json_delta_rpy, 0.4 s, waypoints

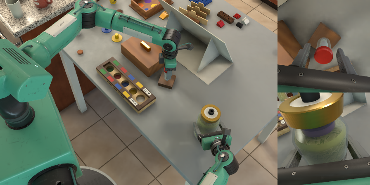R 678 -85 927, 24 92 -31, 97 -25 0, 91. L 664 226 924, 0 1 -100, -36 -93 -1, 58. Base. Camera 179 -531 2085, 22 51 -83, 90 -43 -2

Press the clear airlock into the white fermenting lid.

{"right": {"position": {"x": 0.2, "y": 0.5, "z": -0.2}, "rotation": {"roll": -0.1, "pitch": 0.1, "yaw": 0.0}, "grip": 0.73}, "left": {"position": {"x": -0.3, "y": 0.2, "z": 0.1}, "grip": 0.16}, "base": {"forward": -0.1, "left": 0.0, "turn_left": 0.0}}
